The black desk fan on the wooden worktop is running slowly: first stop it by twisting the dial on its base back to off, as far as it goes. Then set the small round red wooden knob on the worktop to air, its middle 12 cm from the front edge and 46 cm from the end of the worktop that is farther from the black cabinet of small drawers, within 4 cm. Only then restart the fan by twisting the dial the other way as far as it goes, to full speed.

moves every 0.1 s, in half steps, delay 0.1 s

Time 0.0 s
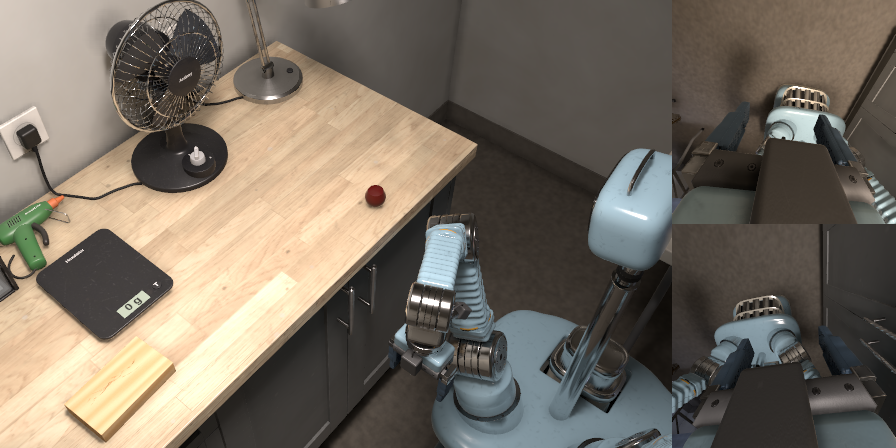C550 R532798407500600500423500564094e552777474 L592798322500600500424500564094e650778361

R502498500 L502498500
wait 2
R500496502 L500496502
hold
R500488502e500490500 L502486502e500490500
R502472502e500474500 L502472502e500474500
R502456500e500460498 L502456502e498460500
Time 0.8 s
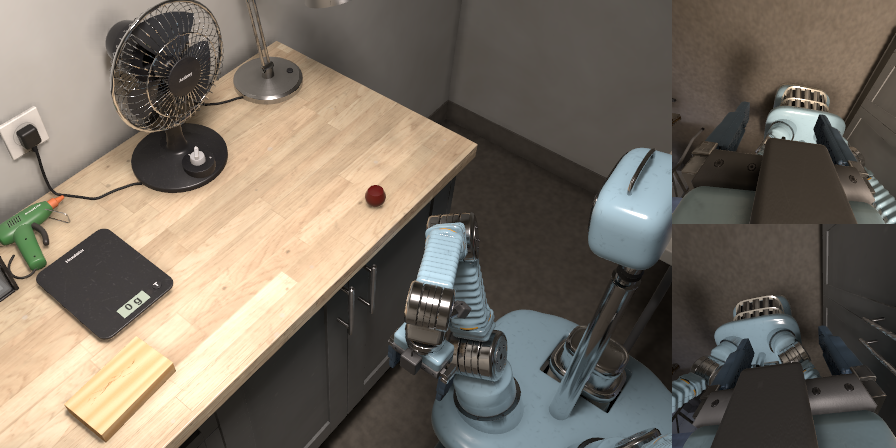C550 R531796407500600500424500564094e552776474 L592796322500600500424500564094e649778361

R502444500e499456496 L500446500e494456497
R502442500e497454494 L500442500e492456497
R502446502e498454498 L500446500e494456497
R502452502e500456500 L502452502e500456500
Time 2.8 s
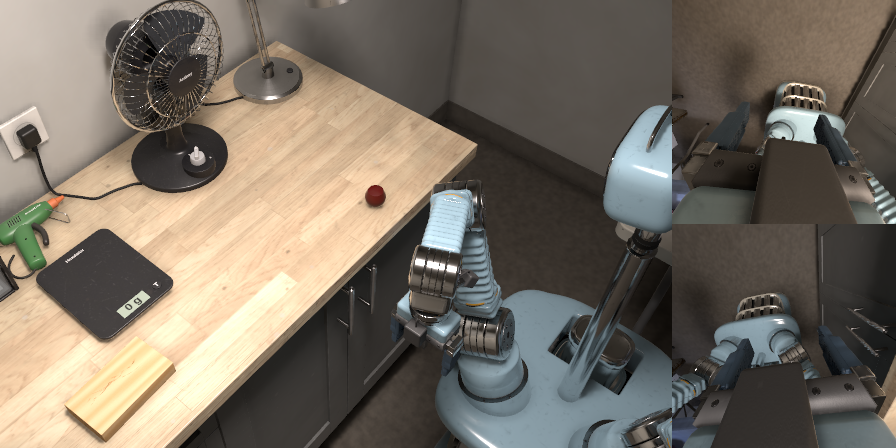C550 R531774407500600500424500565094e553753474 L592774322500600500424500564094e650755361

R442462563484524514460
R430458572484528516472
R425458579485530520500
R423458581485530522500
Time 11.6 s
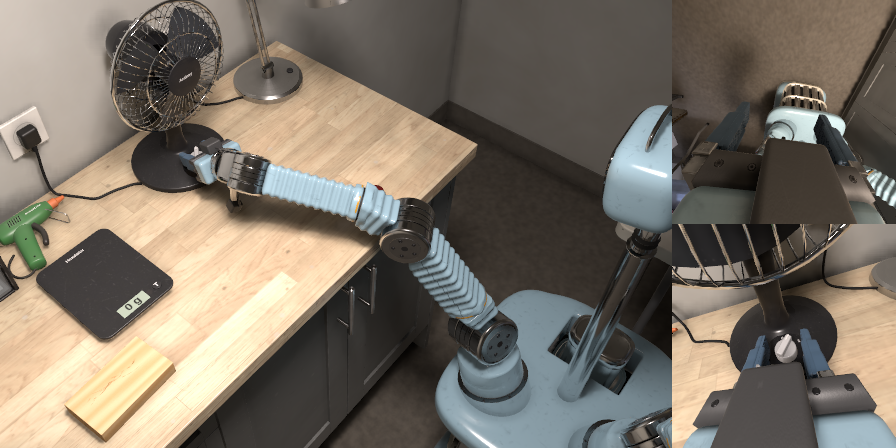C550 R418764522440542569575500566038e529762467 L592774322500600500424500564094e650755361

hold
R502496498500494500500
R502496498500482500495
R500496498498470500500
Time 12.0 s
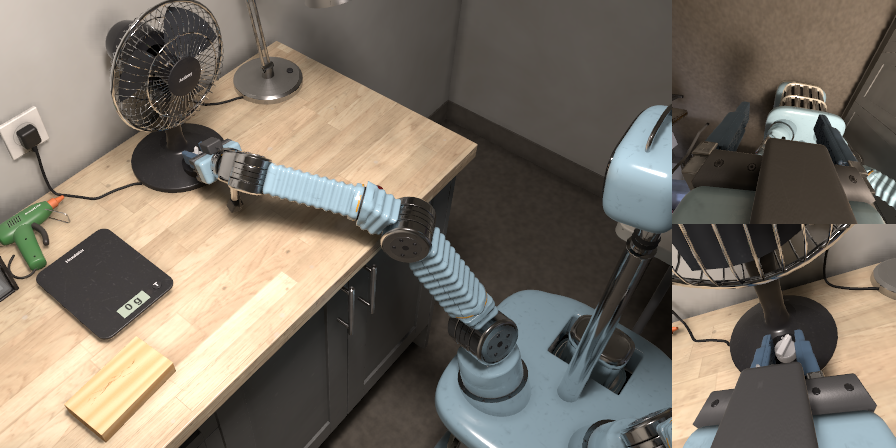C550 R418764522439542567574500568031e529762467 L592774322500600500424500564094e650755361

R500496498498464500500
R500496498498464500500
R502496496500464500500
R502496496500464500500
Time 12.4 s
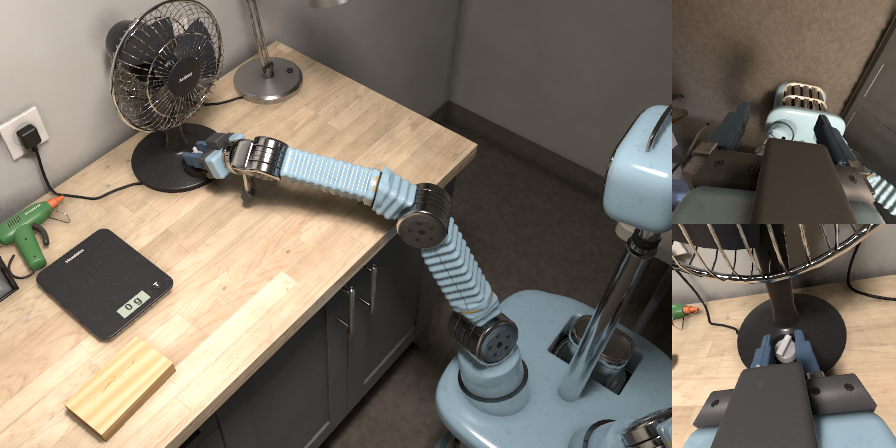C550 R418764522424543550555500584031e537759473 L592774322500600500424500564094e650755361

R502498496500462500500
R502498496498464500500
R502498496498464500500
R502498498500468500500
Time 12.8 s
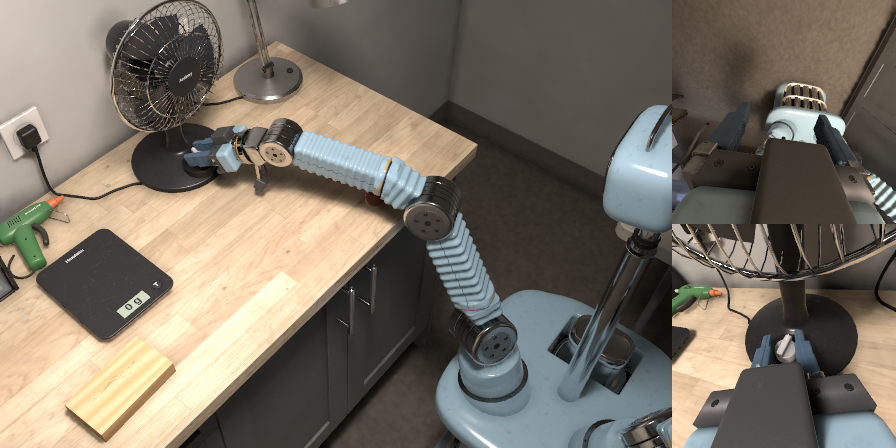C550 R418764521414542528531500595031e541758477 L592774322500600500424500564094e649755361

R502498498500470500500
R502498498500476500500
R504498499500480498500
R504496499500486498500
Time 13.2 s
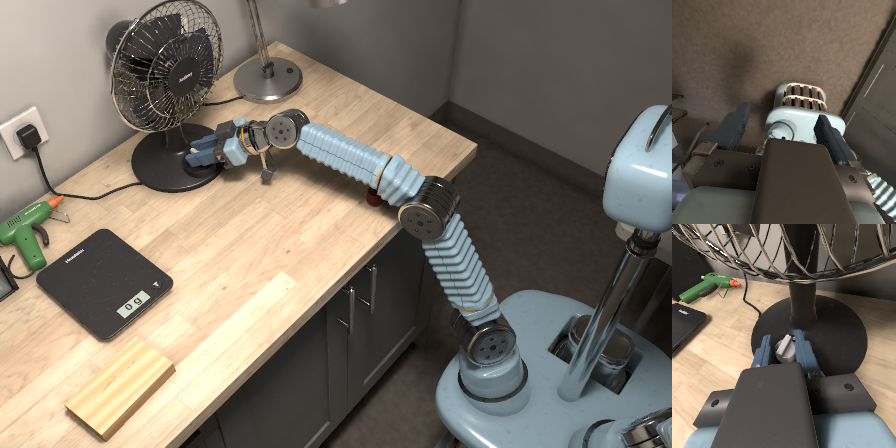C550 R418764521410542511512500599031e539759478 L592774322500600500424500564094e649755361

hold
R502496500500496500500
hold
hold
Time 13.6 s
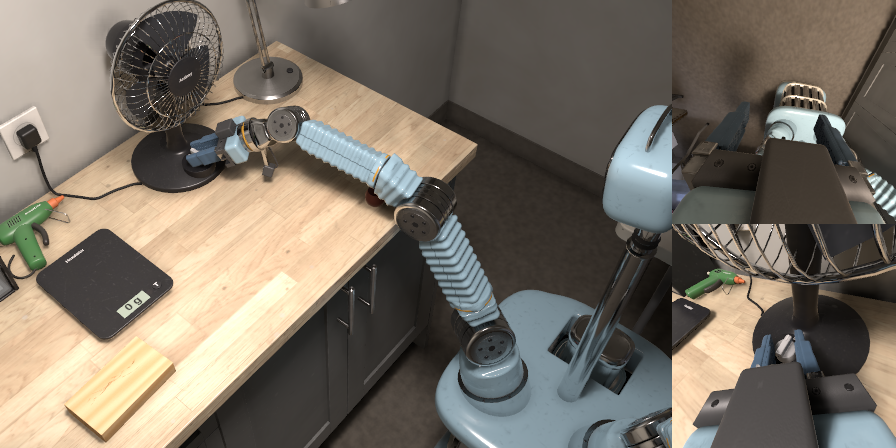C550 R418764521410542507508500600030e538760478 L592774322500600500424500564094e650755361

hold
hold
hold
hold
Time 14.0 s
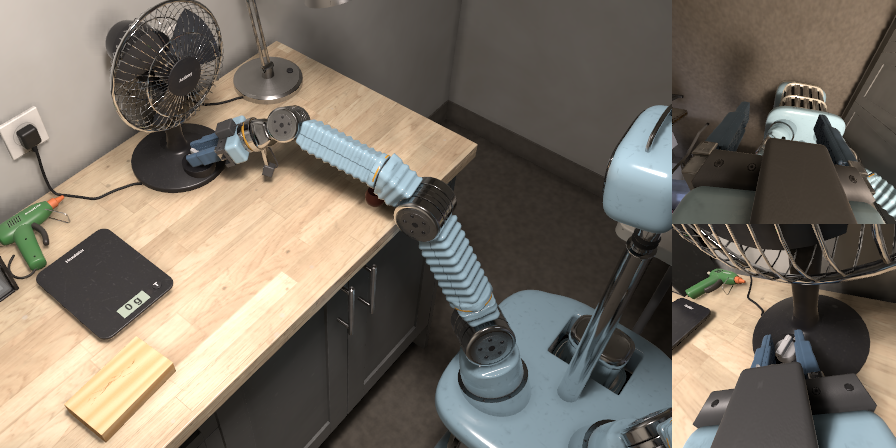C550 R418764521410542507508500600030e538760478 L592774322500600500424500564094e650755361

hold
hold
hold
hold
